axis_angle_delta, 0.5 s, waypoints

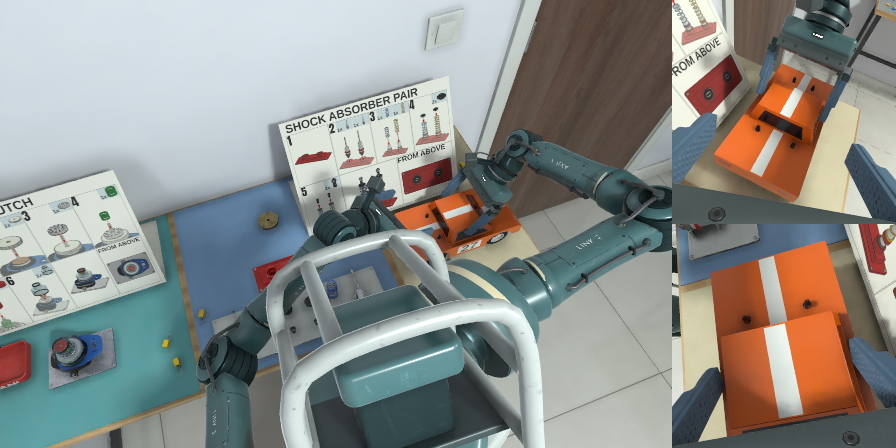R 264 -499 908, 21 54 -82, 92 -40 -3, 107. L 302 -353 1012, -11 -85 -51, -99 12 1, 110. Base. Camera -18 91 1832, 42 -33 -85, -68 -74 -5

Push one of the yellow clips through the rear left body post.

right position: -0.4 -1.3 1.9; gripper: 11.0
left position: 1.0 2.4 -0.1; rotation: 0.59 0.05 0.81 4.9; gripper: 7.0
base: 0.0 0.0 0.0
